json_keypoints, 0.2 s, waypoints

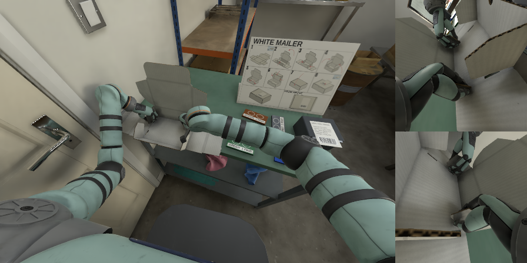R 495 160 18, 17 0 -99, 65 75 11, 0, tips 12 33 103, 17 43 104, 4 45 104. L 501 343 17, 14 4 -99, -31 95 0, 0, tips 12 -31 104, 17 -41 104, 4 -48 106. Base. Camera 139 19 501, 57 15 -81, 21 -98 -3
{"right": {"points": [474.9, 160.6, 135.9, 488.6, 152.8, 16.5, 501.6, 167.8, 18.7], "thumb": [11.5, 33.2, 103.0], "index": [16.9, 42.7, 104.3], "middle": [4.4, 45.1, 104.3]}, "left": {"points": [484.8, 337.8, 135.3, 498.1, 352.8, 16.5, 504.4, 333.5, 16.5], "thumb": [12.1, -31.4, 103.9], "index": [17.4, -40.7, 103.8], "middle": [3.9, -47.9, 105.8]}, "base": [0.0, 0.0, 0.000]}

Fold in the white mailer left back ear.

{"right": {"points": [476.3, 161.3, 134.3, 488.7, 152.8, 14.8, 501.8, 167.8, 16.8], "thumb": [13.7, 46.1, 98.3], "index": [16.6, 32.0, 99.7], "middle": [3.7, 40.9, 102.8]}, "left": {"points": [485.1, 332.3, 135.4, 498.4, 347.2, 16.6, 504.7, 328.2, 16.7], "thumb": [14.9, -49.5, 96.6], "index": [16.2, -32.1, 99.8], "middle": [4.2, -36.0, 100.9]}, "base": [-0.3, 0.3, 0.001]}
